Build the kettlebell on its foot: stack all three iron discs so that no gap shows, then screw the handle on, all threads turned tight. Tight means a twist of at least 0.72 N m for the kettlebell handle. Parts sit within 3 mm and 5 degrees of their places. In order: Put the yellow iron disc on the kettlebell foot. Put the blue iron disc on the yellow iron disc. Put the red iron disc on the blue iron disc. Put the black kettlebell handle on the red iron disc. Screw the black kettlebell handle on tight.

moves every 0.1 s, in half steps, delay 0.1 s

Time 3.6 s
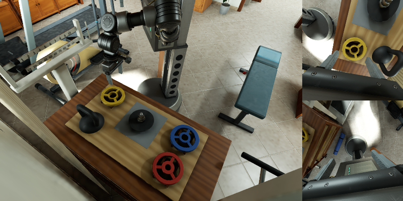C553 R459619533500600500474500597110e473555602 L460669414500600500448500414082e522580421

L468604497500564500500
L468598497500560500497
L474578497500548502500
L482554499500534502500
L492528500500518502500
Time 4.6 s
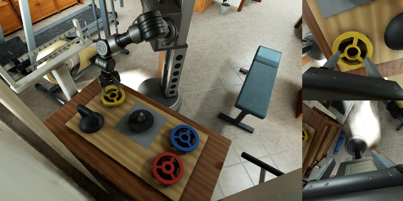C553 R459619533500600500474500597110e473555602 L452694413500600500411500454073e506592415

L500534500
L502550500
L500552500
L500540500500500500460
L500522502500500500460
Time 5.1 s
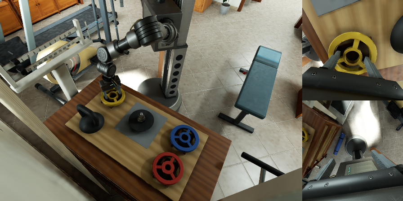C553 R459619533500600500474500597110e473555602 L452705413500600500411500454071e503598413

L502506502500500500460
L500502502500500500460
L502502502500500500490
L502502502500500500490
L502502502500500500490
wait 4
L502476500
L504448498
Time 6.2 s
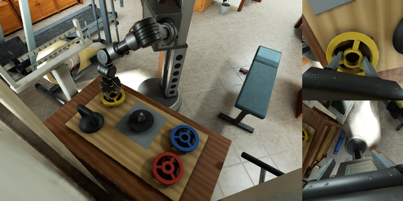C553 R459619533500600500474500597110e473555602 L452705413500600500411500454060e502598413

L510412490
L521388481
L541390464
L556410446
L573442431
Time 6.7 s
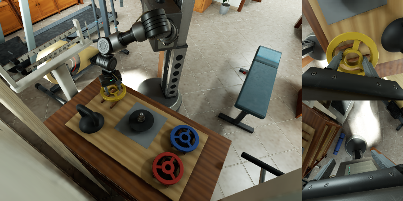C553 R459619533500600500474500597110e474555602 L456687409500600500411500454060e512589416

L577466423
L581482419
L581488421
L583490421
L583490421
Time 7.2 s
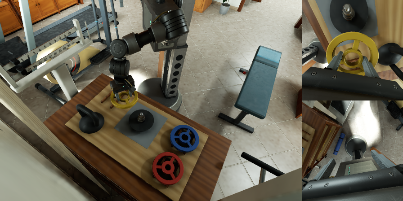C553 R459619533500600500474500597110e473555602 L475680390500600501411500454060e530588413

L579490425
L571490431
L556490446
L539488464
L521488481
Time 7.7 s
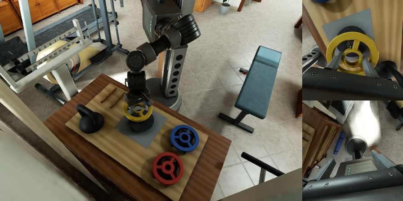C553 R459619533500600500474500597110e473555602 L495681371500600501411500454060e541591411

hold
hold
hold
hold
hold
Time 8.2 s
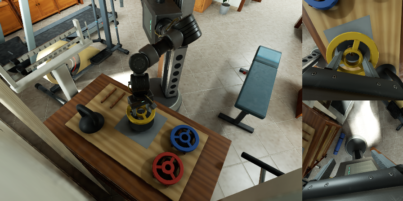C553 R459619533500600500474500597110e473555602 L496681369500600500411500454060e541592411

L502488504
L502486506
hold
L500488506
hold
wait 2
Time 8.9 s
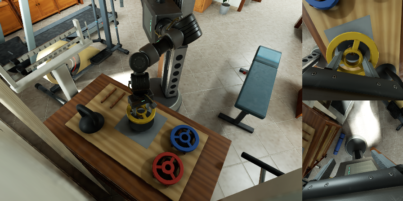C553 R459619533500600500474500597110e473555602 L496680370500600500411500454060e542591411

L502516502
L502542502
L502560502
L502558500
L502544502
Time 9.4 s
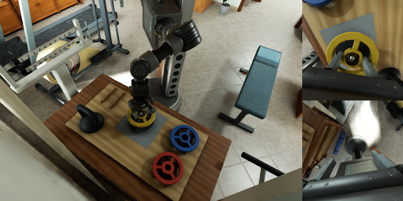C553 R459620533500600500474500597110e473555602 L496692369500600500411500454060e542598407

L502530504
L500520506
L500518506
L500510502
L500498502
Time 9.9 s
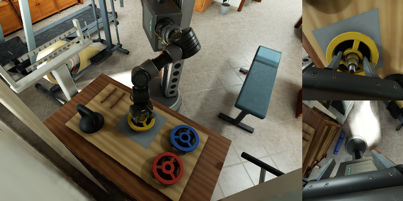C553 R459619533500600500474500597110e473555602 L496700370500600500411500454060e542602404

hold
hold
L500496502500500500513
hold
L502494504
L502492502
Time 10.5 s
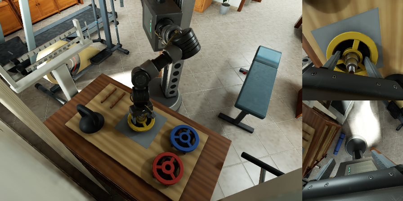C553 R459619533500600500474500597110e473555602 L496699370500600500411500454073e542603404

L502474500
L502446500
L506416498
L516402495
L549428482
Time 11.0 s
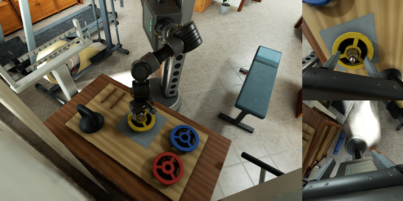C553 R459620533500600500474500597110e473555602 L497687369500600500411500454073e543597407

L579466467
L600506456
L604524454
L606530454
L602528456
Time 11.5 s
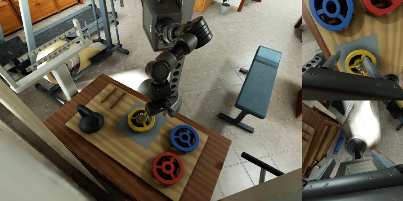C553 R459619533500600500474500597110e473555602 L518683360500600500411500454073e553594410

L602528458
L602530456
L598530456
L594528460
L575520469
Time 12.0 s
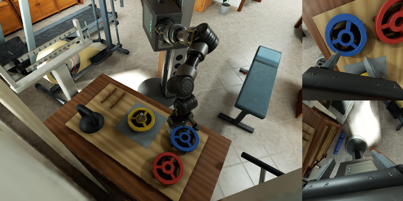C553 R459619533500600500474500597110e473555602 L546692348500600500411500454073e561602408

L553514478
L528506489
L510502496
hold
hold
hold
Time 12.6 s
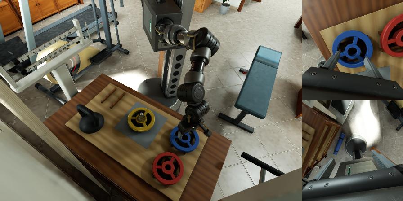C553 R459619533500600500474500597110e473555602 L553694345500600500411500454073e562604408

hold
L498502498
hold
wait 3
L502514500
L502530500
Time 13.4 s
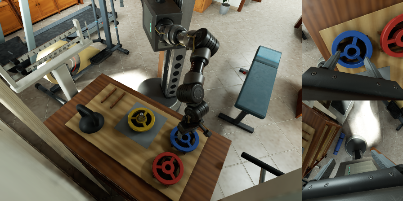C553 R459619533500600500474500597110e473555602 L553694345500600500411500454073e562605407

L502542500
L502542500
L502538502
L502530502500500500460
L502518500500500500460
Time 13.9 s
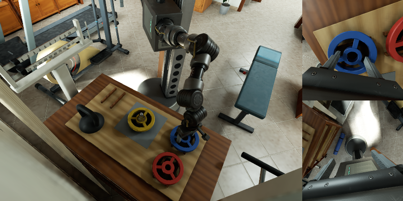C553 R459619533500600500474500597110e473555602 L553704345500600500411500454073e564611405

L502508500500500500460
L502504500500500500490
L502504500500500500490
L502504500500500500490
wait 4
L500478500
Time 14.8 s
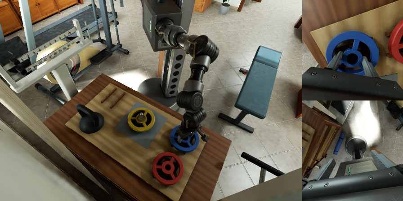C553 R459619534500600500474500597110e473555602 L554705345500600500411500454060e564611405

L498450502
L488412506
L473388517
L447378530
L424398539
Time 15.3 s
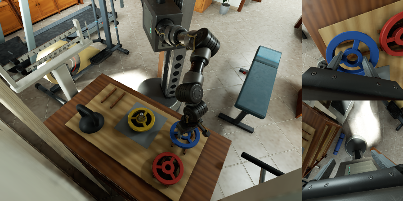C553 R459619532500600500474500597110e474555602 L551691346500600501411501454060e562604408

L406432542
L398464544
L394480546e474478507
L394484548e470484503
L390486554e464488499
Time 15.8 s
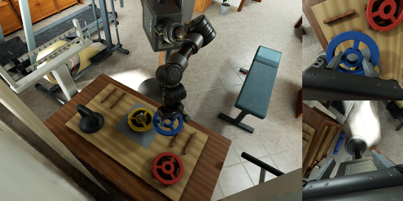C553 R459619533500600500474500597110e474555602 L527680356501600500411501454060e556593412

L392488554e460492496
L398490550e456492496
L406490542e454494498
L427490533e460494500
L447490526e470494501
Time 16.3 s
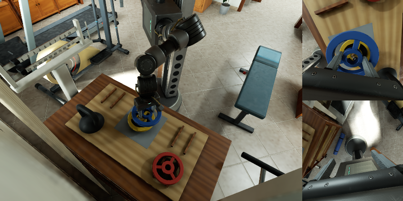C553 R459620533500600500474500597110e473555602 L501680367501600500411501454060e546592411

L473488517e484496501
Le494496502
hold
hold
hold
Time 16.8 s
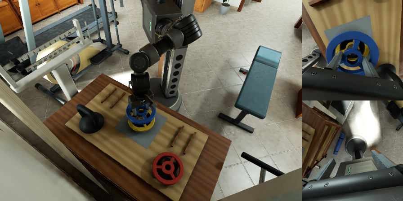C553 R459619533500600500474500597110e474555602 L496680369500600500411500454060e542591411

hold
hold
L502486506
hold
hold
hold
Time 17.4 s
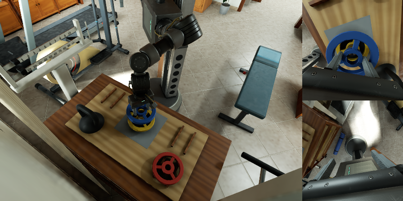C553 R459619533500600500474500597110e474555602 L497680370500600500411500454060e542591411

L500510504
L500530504
L500542504
L500536502
L500528504
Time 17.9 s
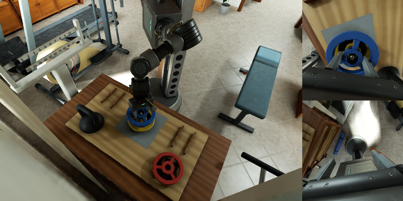C553 R459619533500600500474500597110e474555602 L496687370500600500411500454060e542595409

L500520504
L502514506
L500512504
L500506502
hold
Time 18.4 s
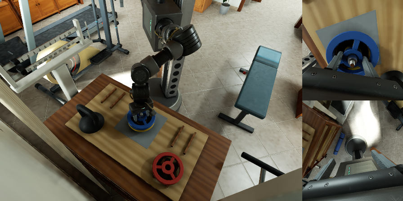C553 R459619533500600500474500597110e474555602 L496695370500600500411500454060e543600406

hold
L500496504500500500513
hold
L500494504
L502492502
L502472500
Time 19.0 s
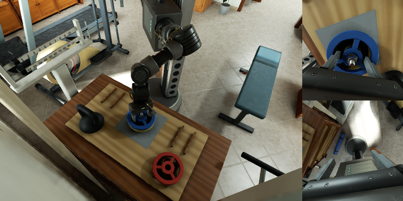C553 R459619534500600500474500597110e473555602 L496694370500600500411500454073e542600406

L504448496500502500500
L513426480500510500500e493452528
L526426461498522500500
L539458431488534506500
L550498408480544511500
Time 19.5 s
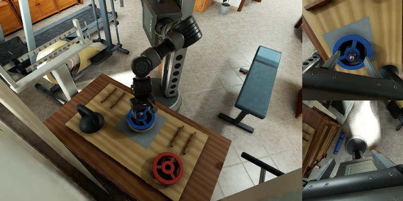C553 R459619534500600500474500597110e473555602 L500680365499600499407499463073e542591411

L556524394472550511500
L556530394470550511500
L554528396466548509500
L554526398464548507500
L554526398462548503500
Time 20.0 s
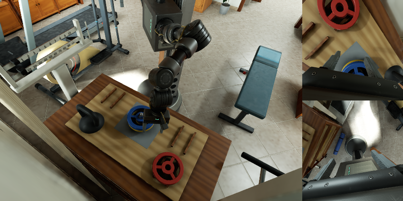C553 R459619533500600500474500597110e473555602 L512685341487597480401487502073e553598408

L554528394462548501500
L552528398462544501500
L550524404460540500500
L539518423460530502500
L526510443464522505500
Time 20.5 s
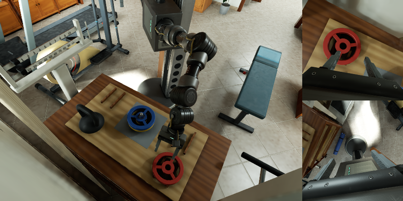C553 R459619533500600500474500597110e473555602 L526692314472586456411495546073e563612404

L511504468478512503500
L502502488490504502500
hold
hold
L500498502
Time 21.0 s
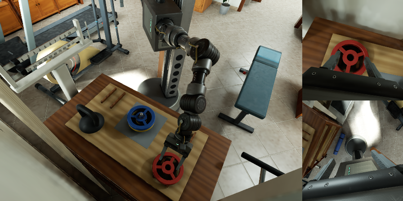C553 R459619533500600500474500597110e473555602 L529693309467578447415500552073e565615404

L502512500500502500500
L504536500500504500500
L504554500
L504554500
L502542500500500500460
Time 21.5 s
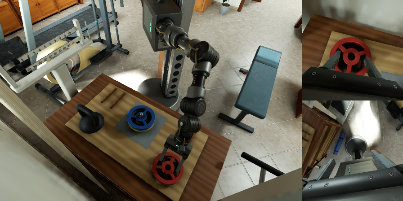C553 R459619533500600500474500597110e473555602 L529699309467578448416500554073e566618403

L500520500500500500460
L500506502500500500460
hold
L500500502500500500460
L500500502500500500490
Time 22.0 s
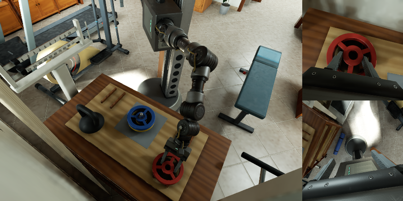C553 R459619533500600500474500597110e473555602 L529704309466578448416500554060e565622402

L500500502500500500490
L500500502500500500490
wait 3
L500474502
L498448506
L494412512
L487386526
L478380553
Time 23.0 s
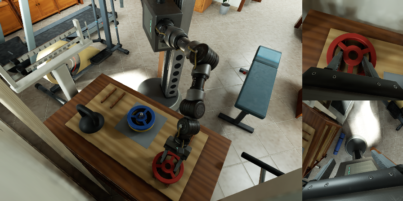C553 R459620532500600501474499597110e474555602 L529696310467580449416499554060e566612405

L467398573
L457430586
L450460594
L448480600
L448486602
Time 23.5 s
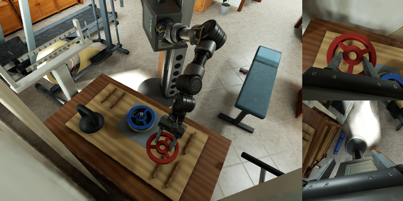C553 R459619533500600500474500597110e474555602 L519680329467579448416500554060e570595416

L446486606
L446488606
L448490604
L448492600
L450490596
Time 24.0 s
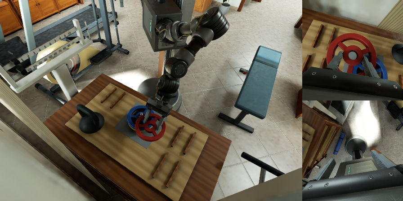C553 R459619533500600500474500597110e473555602 L507679351467579448416500553060e570589421

L457490586e473474513
L465490571e474478509
L476492551e480486505
L489490528e490494506
L498492512e496500504
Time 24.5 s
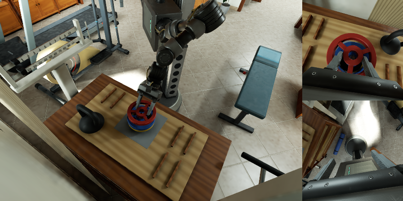C553 R459619533500600500474500597110e473555602 L497679371467579448416500554060e564582423

hold
hold
L500488504496500502500
hold
hold
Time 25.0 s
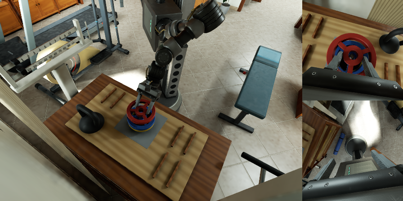C553 R459619533500600500474500597110e473555602 L497679371467579448416500554060e564583423

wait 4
L502490504
hold
hold
hold
L502510504
L502526504
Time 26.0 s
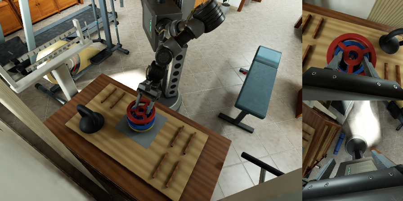C553 R459619533500600500474500597110e473555602 L497679371467579448416500554060e564583423

L502534504
L502526502
L502520504
L502518506
hold
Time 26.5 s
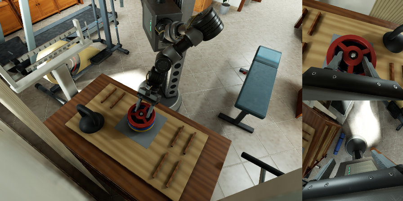C553 R459619533500600500474500597110e473555602 L497689371467578448416500554060e563589417

L502498504
hold
hold
L500498502500500500513
hold
L500496502
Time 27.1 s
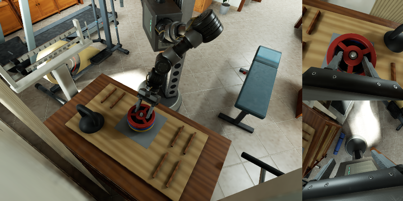C553 R459619533500600500474500597110e473555602 L497690371467579448416500554060e563590417

L500490502
L500470502
L498442502e503458534
L496414506500496502500e504446546
L484406505504492504500e513464539
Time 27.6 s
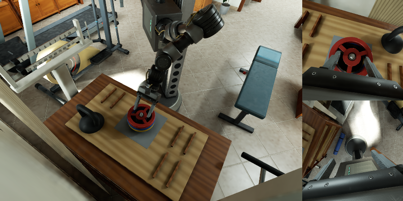C553 R459619533500600500474500597110e473555602 L496680371467578448415499553073e564583422

L456426502516478513500e502496506
L430454499527464519496e463504483
L412482499533454521500e425500471
L408496502533452519495
L406502506531450519500
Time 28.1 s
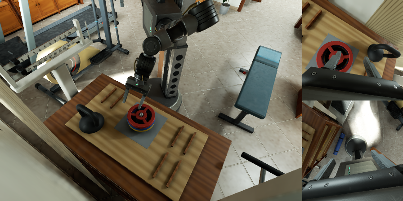C553 R459619533500600500474500597110e473555602 L482669371469583454406480528068e558582421

L408500504531448519500
L408502502531448517500
L408502502531448517496
L408502502529446515500
L408500504530446513500
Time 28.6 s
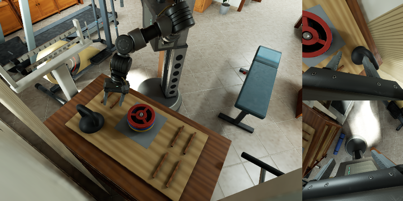C553 R459619533500600500474500597110e473555602 L459670372474590465409465477064e533583416

L410500505528446511500
L410500505528446511497
L414502503526446509500
L418500503524450507500e408538508
L434500501516460507500
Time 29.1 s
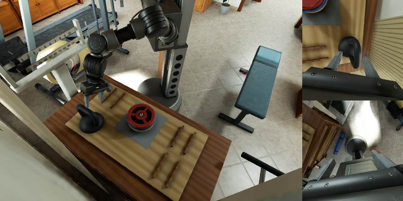C553 R459619533500600500474500597110e473555602 L436670372480595477434470431061e508588417

L452500502510470506500
L476498501504484504500
hold
L500498500
hold
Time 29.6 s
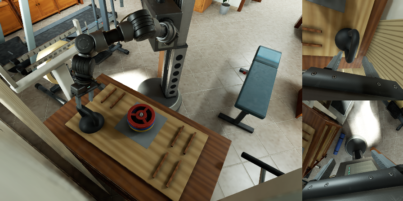C553 R459619533500600500474500597110e473555602 L428670373481596480448473419061e496594419

hold
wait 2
L502500498
hold
L500502498
hold
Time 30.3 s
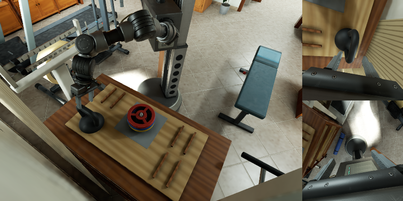C553 R459619533500600500474500597110e473555602 L428670372481596480448473419061e496594419

hold
hold
L496520496
L492544490
L491560486
L491562486
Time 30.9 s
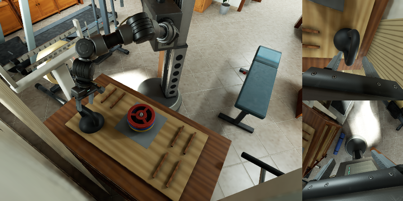C553 R459619534500600500474500597110e473555602 L427676371481596480448472419061e495596418

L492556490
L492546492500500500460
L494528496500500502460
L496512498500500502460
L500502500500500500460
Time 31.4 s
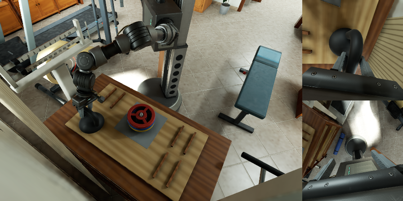C553 R459619533500600500474500597110e473555602 L425687369481596480448473419035e492604415

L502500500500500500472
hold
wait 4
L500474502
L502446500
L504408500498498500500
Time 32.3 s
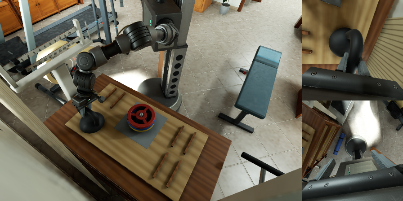C553 R459620533500600500474500597110e473555602 L425685368481596480448473419028e492603415

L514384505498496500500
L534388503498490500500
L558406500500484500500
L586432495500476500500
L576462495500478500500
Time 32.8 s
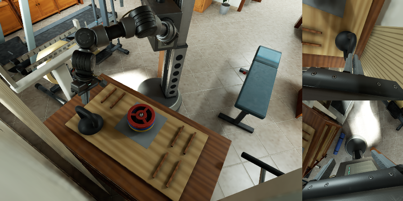C553 R459619534500600500474500597110e473555602 L436659369483596477457472414000e502588420

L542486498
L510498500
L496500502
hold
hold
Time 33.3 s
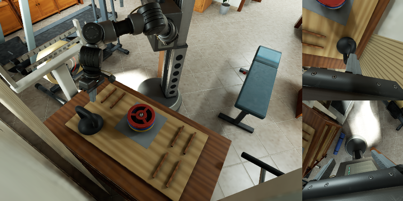C553 R459620534500600500474500597110e473555602 L441657368484596476462472412000e506587419

hold
L486514503500506500519 B500500500
L466532505502512500540
L448550506502516500540
L444556506502518500540
